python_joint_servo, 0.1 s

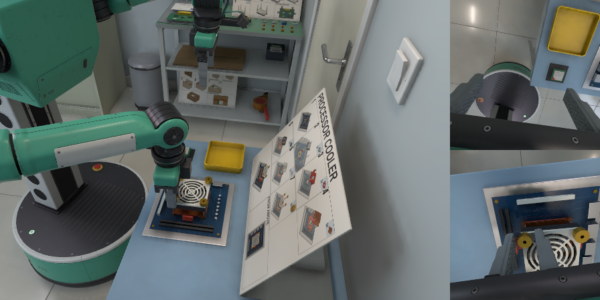R joints 94 44 -98 95 -88 85 32, 626 -243 78, 1 -1 -100, -33 95 -1, 27. L joints 107 30 -92 100 106 -94 85, 560 94 225, 0 0 -100, 26 -97 0, 110. Torso joints 519. Camera 909 -685 675, -26 71 -66, 93 37 4
right.servo_j([1.646, 0.768, -1.703, 1.656, -1.535, 1.485, 0.552])
right.gripper.move(0.027)
left.servo_j([1.872, 0.528, -1.607, 1.740, 1.848, -1.638, 1.478])
left.gripper.move(0.110)
torso.move(0.519)

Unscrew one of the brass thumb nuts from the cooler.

right.servo_j([1.648, 0.767, -1.706, 1.660, -1.539, 1.483, 1.072])
